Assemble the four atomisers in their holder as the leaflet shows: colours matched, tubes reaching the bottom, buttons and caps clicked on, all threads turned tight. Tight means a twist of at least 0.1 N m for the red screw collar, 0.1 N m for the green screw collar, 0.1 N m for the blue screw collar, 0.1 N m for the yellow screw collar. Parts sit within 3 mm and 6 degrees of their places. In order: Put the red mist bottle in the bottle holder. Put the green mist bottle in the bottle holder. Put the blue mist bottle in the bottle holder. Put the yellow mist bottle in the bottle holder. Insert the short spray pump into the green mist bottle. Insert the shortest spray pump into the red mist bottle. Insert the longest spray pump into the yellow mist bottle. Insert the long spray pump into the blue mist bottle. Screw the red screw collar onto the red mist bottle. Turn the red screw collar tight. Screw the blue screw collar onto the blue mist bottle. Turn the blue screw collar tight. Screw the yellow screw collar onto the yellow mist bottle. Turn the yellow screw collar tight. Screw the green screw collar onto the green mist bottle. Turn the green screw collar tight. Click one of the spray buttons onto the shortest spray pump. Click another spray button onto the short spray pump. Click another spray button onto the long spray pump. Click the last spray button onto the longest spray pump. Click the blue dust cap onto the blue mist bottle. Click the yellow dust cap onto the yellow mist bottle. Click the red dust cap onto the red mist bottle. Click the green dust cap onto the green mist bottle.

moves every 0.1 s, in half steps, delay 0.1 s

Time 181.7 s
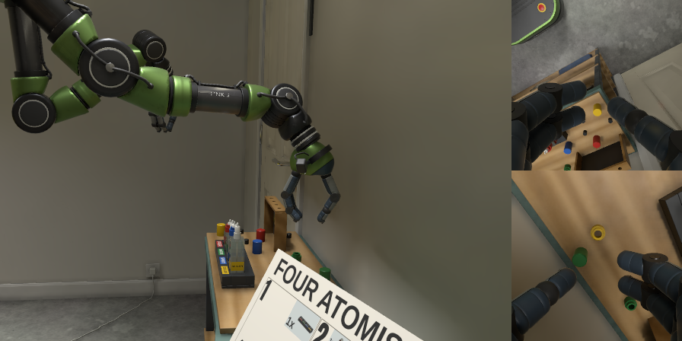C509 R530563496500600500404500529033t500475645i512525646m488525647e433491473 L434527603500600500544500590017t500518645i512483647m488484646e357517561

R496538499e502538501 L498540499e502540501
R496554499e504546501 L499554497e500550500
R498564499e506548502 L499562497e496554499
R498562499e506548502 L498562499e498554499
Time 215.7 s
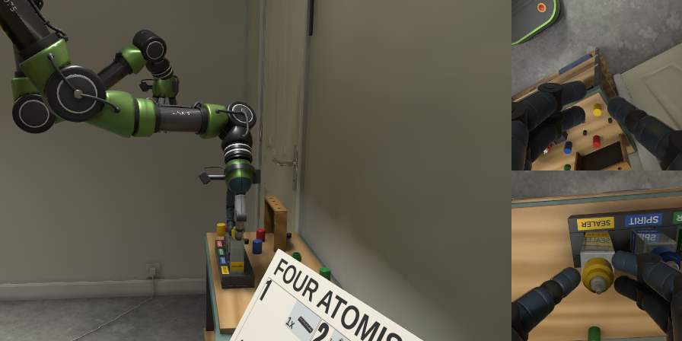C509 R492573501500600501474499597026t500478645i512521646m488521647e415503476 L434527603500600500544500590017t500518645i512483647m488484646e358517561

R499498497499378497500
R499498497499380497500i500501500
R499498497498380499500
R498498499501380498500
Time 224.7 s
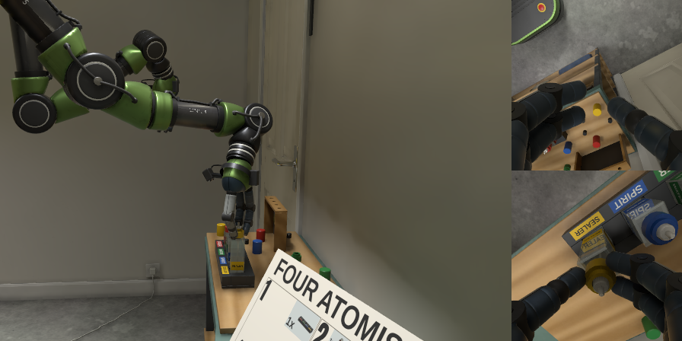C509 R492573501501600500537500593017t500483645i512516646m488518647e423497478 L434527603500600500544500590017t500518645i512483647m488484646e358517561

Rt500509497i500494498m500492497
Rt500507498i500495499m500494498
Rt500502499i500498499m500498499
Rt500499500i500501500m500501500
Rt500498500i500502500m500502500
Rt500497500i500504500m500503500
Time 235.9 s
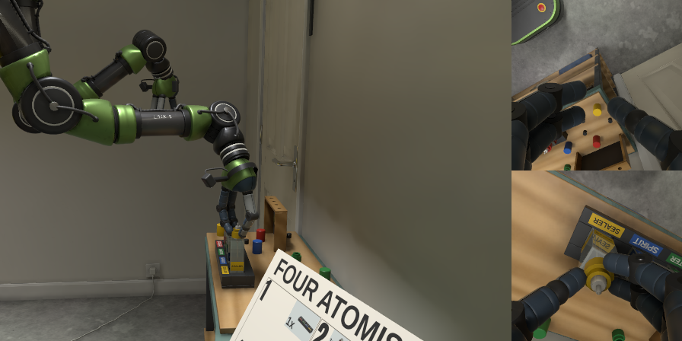C509 R492573501500600501436500577015t500483645i512514645m488516646e406508471 L434527603500600500544500590017t500518645i512483647m488484646e358517561

R499500497t500497500i500503500m500503500
R499500497501502498500i500503500m500503500
Rt500498500
Rt500500499
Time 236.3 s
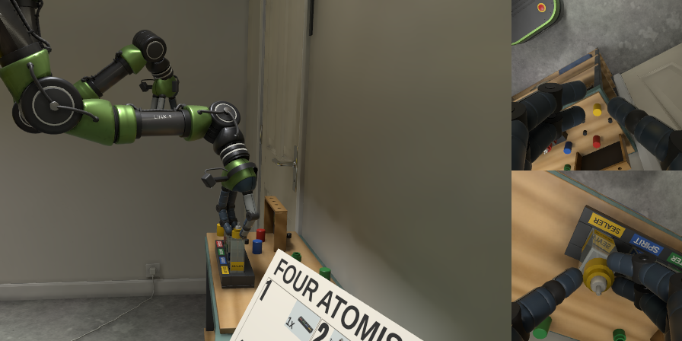C509 R492573501500600501436500577021t500480645i512517645m488520647e406508471 L434527603500600500544500590017t500518645i512483647m488484646e358517561

R496494499
R496476499
R496454494
R490430480t500499501i500502500m500501500
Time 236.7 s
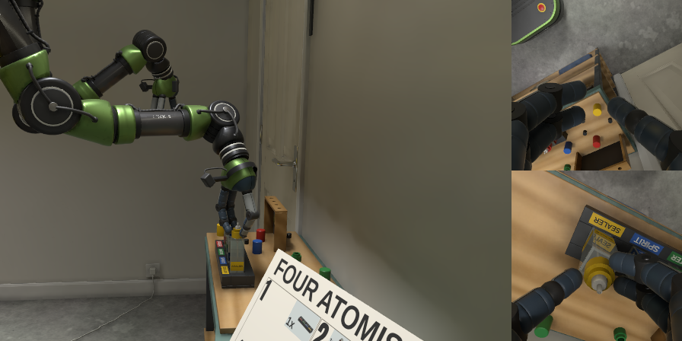C509 R492573501501600501437500577023t500480644i512518645m488521647e406508471 L434527603500600500544500590017t500518645i512483647m488484646e358517561

R480416460499498502500t500498501i500503501
R464418431t500497501i500503501m500501500
R453428407499496502500m500501500
R445436391500496500500
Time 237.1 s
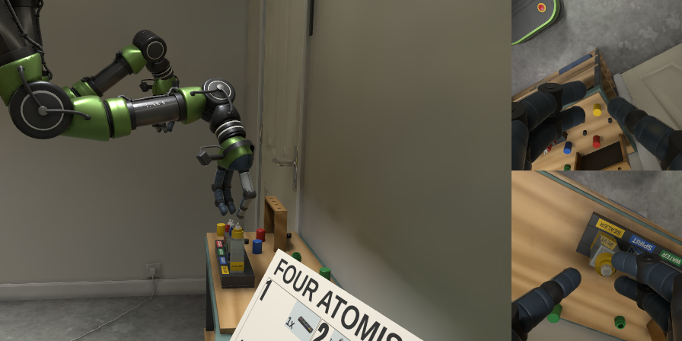C509 R490561497501600501436500577025t500478645i512520646m488522647e402511467 L434527603500600500544500590017t500518645i512483647m488484646e358517561

R442440386498496499500
R441440386498496499500i500501500
R442442386497496501500
R442442386499496502500
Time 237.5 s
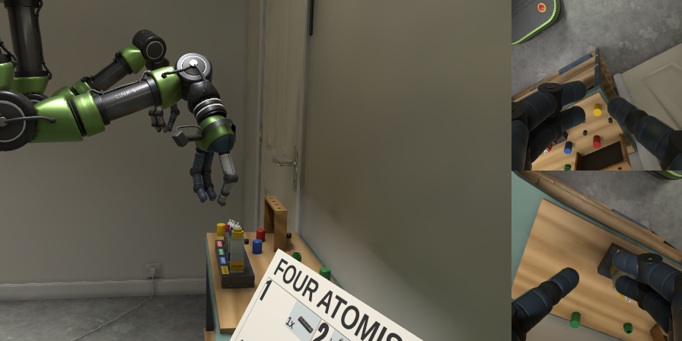C509 R482550479501600501434500575028t500477645i512521646m488522647e390515458 L434527603500600500544500590017t500518645i512483647m488484646e358517561

R442442386
R442442388499496502500
R444442389
R446446396498496499500
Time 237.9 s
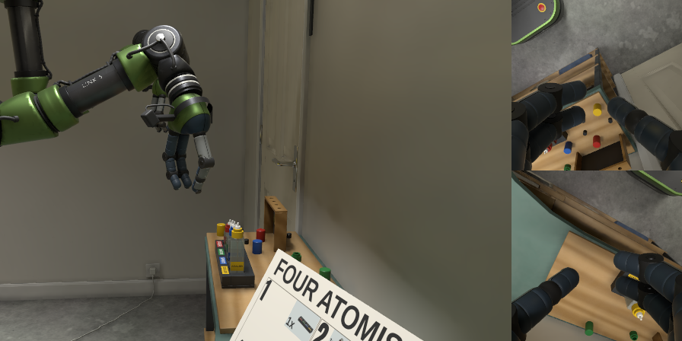C509 R471539457500600501432499574028t500477645i512522646m488522647e381517453 L434527603500600500544500590017t500518645i512483647m488484646e358517561

R451450406
R460460424
R469468441497498501500
R480480464
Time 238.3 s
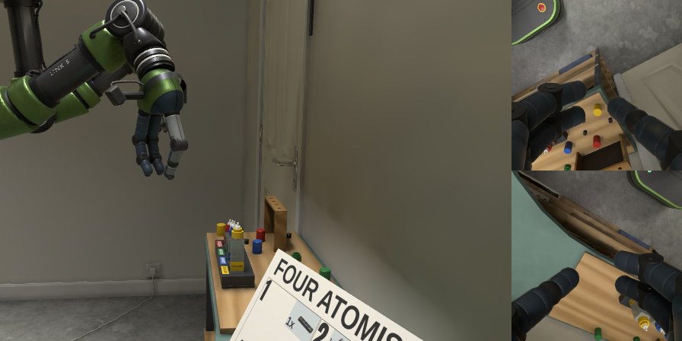C509 R463530440501600501431500573028t500477645i512522646m488522647e375517451 L434527603500600500544500590017t500518645i512483647m488484646e358517561

hold
hold
hold
B501500500
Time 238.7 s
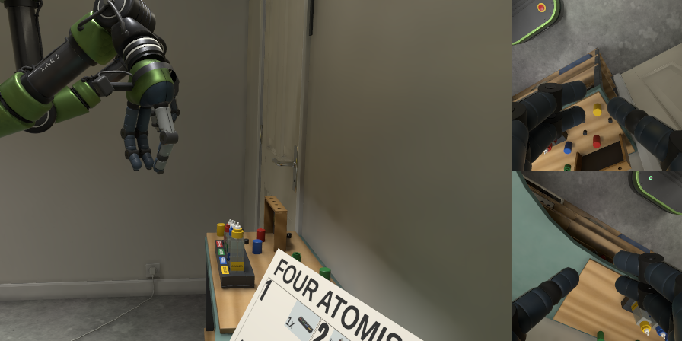C509 R461527435500600500431500572028t500477645i512522646m488522647e375517451 L434527603500600500544500590017t500518645i512483647m488484646e358517561

B507500500
B519500500
B532500500
B542499500
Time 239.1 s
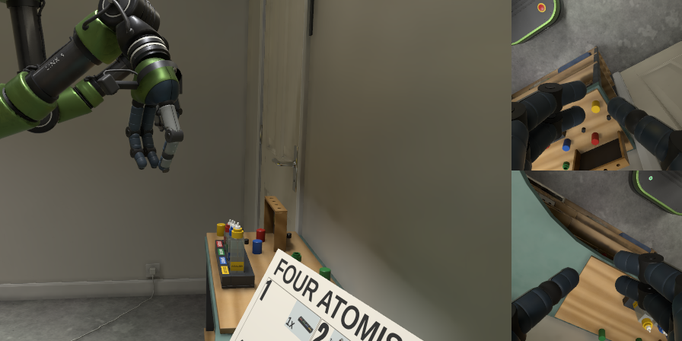C509 R464527436501600500431501572028t500477645i512522646m488522647e378517451 L438526604501600501544499590017t500518645i512483647m488484646e361517562

B546499500
B545499500
B539500500
B528500500
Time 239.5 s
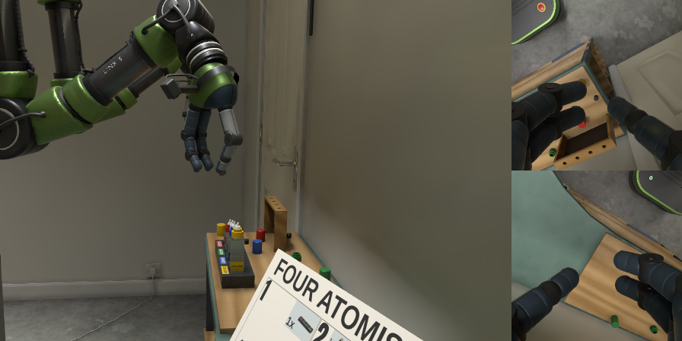C509 R486528439500600500431500572028t500477645i512522646m488522647e397517454 L460528607500600500544500590017t500518645i512483647m488484646e380517565

B514500500
hold
hold
hold
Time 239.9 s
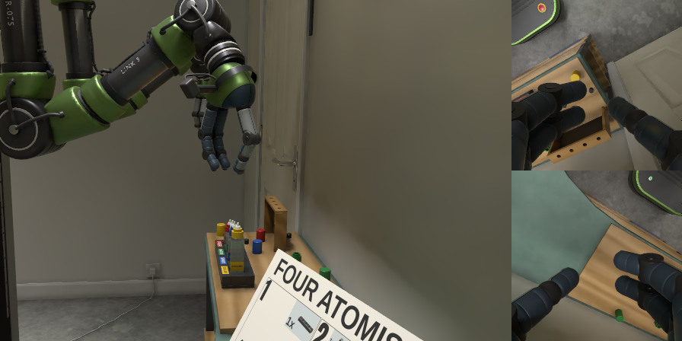C509 R490527440500600500431500572028t500477645i512522646m488522647e404517455 L464527608500600500544500590017t500518645i512483647m488484646e387517565

R506502500
hold
hold
hold
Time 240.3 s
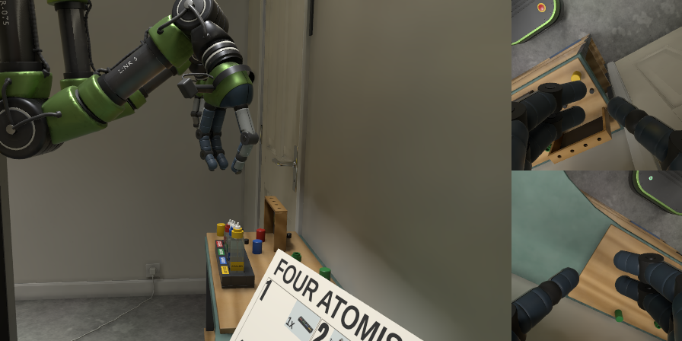C509 R490528440500600500431500572028t500477645i512522646m488522647e404517455 L464527608500600500544500590017t500518645i512483647m488484646e387517566

hold
hold
hold
hold
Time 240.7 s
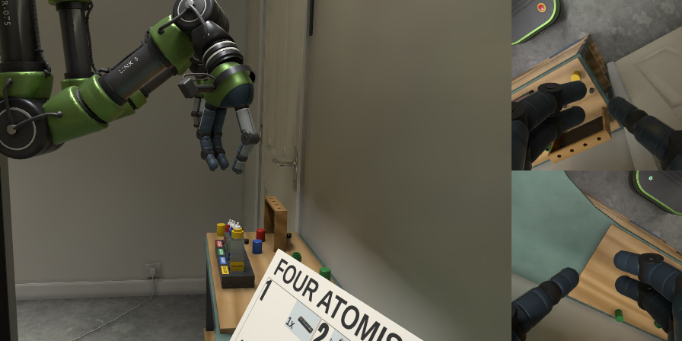C509 R490527440500600500431500572028t500477645i512522646m488522647e404517455 L464527607500600500544499590017t500518645i512483647m488484646e387517566

hold
R500500500 L513510487500506500500t500506501i500494500m500494501
L525518470500512500500t500509501i500492500m500491501
L539530452500520500500m500492500
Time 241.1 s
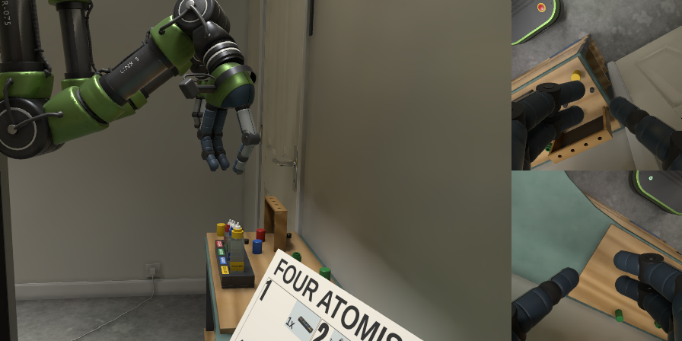C509 R490528440500600500431500572028t500477645i512522646m488522647e405517455 L465528607500600500545500589023t500521645i512480647m488481647e388517566

L552538439500526500500t500504500
L564548428500530500500
L572552421500534500500
L577556418499536497500
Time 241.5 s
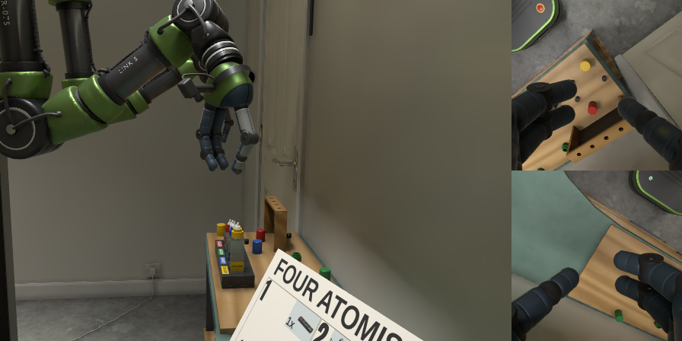C509 R490527440500600500431500572028t500477645i512522646m488522647e404517455 L475535596499600501559500581034t500526646i512475647m488475646e388517565

L578556416499538497500
L576558415499538497500
L577556414498536499500
L577556414498536499500
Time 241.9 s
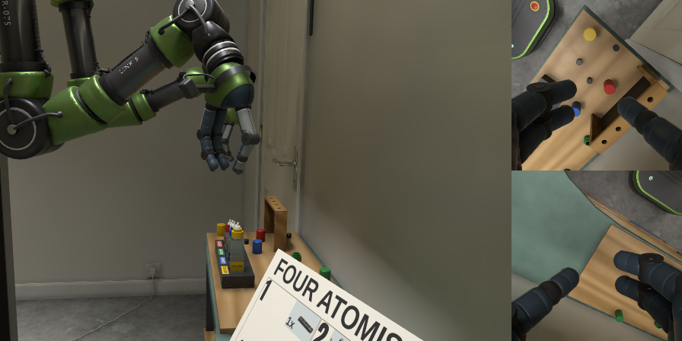C509 R490528440500600500431500572028t500477645i512522646m488522647e404517455 L488545582500600501575500566034t500526646i512475647m488475646e393517565

L579556414498536499500
L579556414499538497500
L579556414499538497500
L578556416499538497500
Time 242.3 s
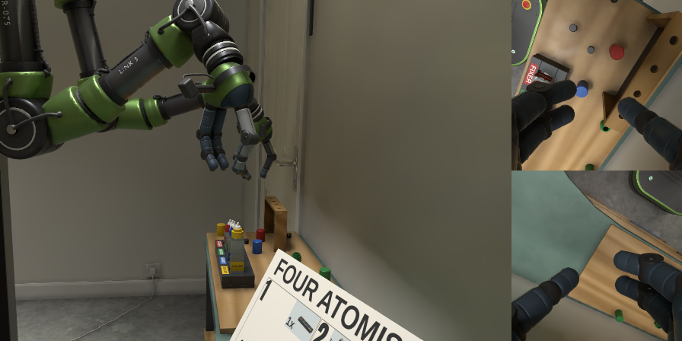C509 R490528440500600500431500572028t500477645i512522646m488522647e404517455 L501554569499600501586501551034t500526646i512475647m488475646e401515563

L576556415499536497500
L578556416499536497500
L575560417498536499500
L572568422498536499500
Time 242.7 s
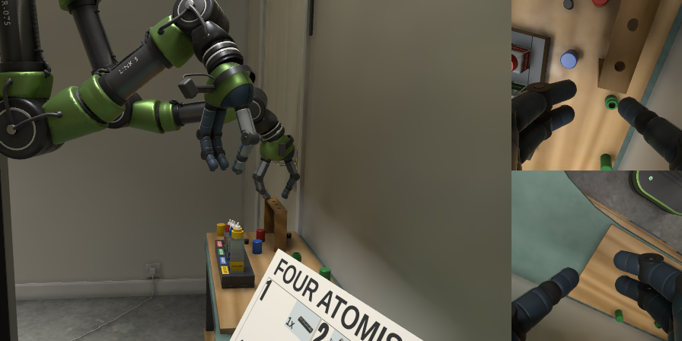C509 R490528440500600500431500572028t500477645i512522646m488522647e404517455 L516565552499600501596501528034t500526646i512475647m488475646e412513560

L565576431499536497500
L549582447499534497500
L533584463499530497500
L519576481499524497500
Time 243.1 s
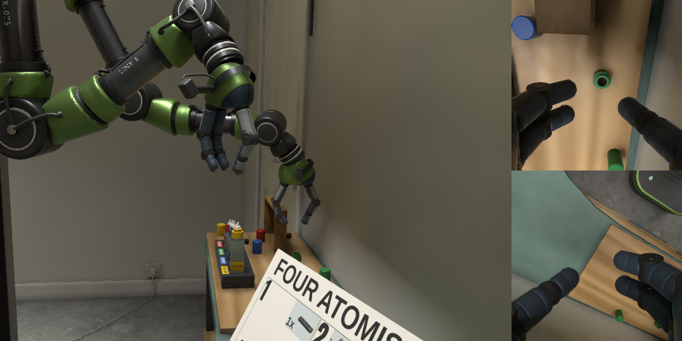C509 R490528440500600500431500572028t500477645i512522646m488522647e404517455 L526577541499600501600501510034t500526646i512475647m488475646e425507556

L508562494499516497500
L502538501499510497500
hold
hold
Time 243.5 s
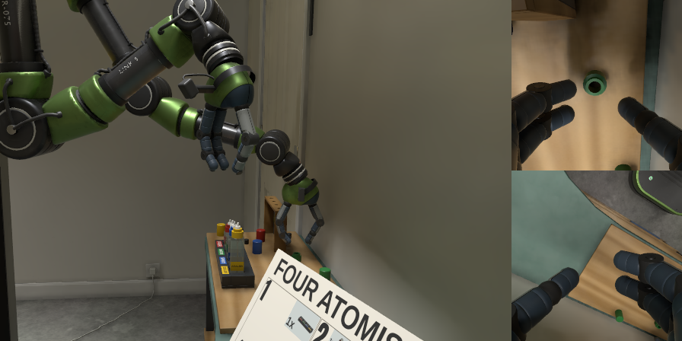C509 R490528440500600500431500572028t500477645i512522646m488522647e404517455 L529589539500600500600500498034t500526646i512475647m488475646e431504555

hold
hold
L496512501
L496526501
L496538501
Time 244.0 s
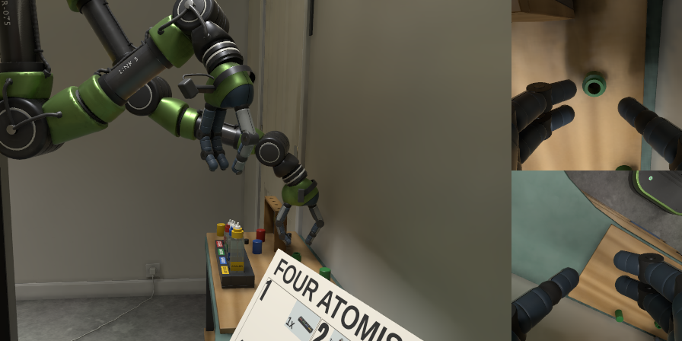C509 R490528440500600500431500572028t500477645i512522646m488522647e404517455 L529589539500600500600500497034t500526646i512475647m488475646e431504555

L497540501
L497538501
L497530501
L498518499
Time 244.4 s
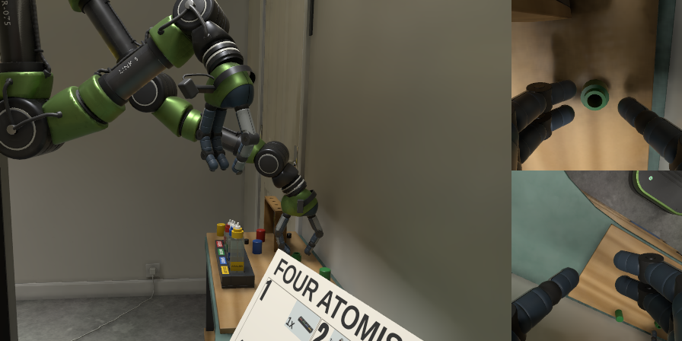C509 R490528440500600500431500572028t500477645i512522646m488522647e404517455 L528597539500600500600500497034t500526646i512475647m488475646e435501554

hold
hold
hold
L497498501
hold
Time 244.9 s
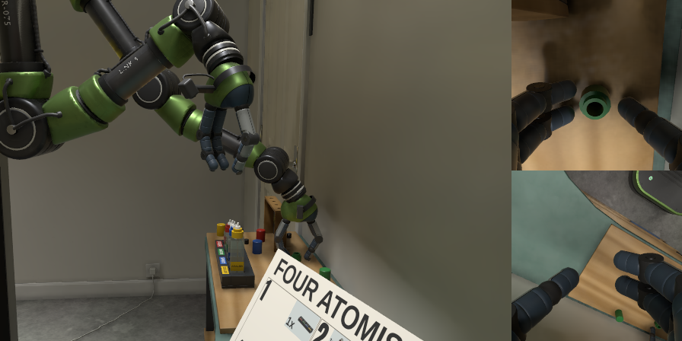C509 R490528440500600500431500572028t500477645i512522646m488522647e404517455 L528599539500600500600500497034t500526646i512475647m488475646e437499554

Lt500491500i500509500m500508500
Lt500498500i500502500m500501500
Lt500494498i500504499m500504499
Lt500494500i500506500m500505500
Lt500495500i500505500m500504500
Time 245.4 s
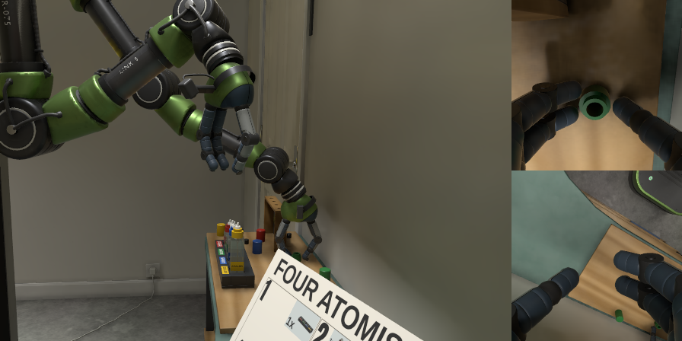C509 R490528440500600500431500572028t500477645i512522646m488522647e404517455 L528599539500600500600500497026t500522645i512479647m488478646e437499554

Lt500496500i500505500m500504500
Lt500499500i500501500m500501501
Lt500496499i500504499m500502500
Lt500494498i500505498m500503499
hold
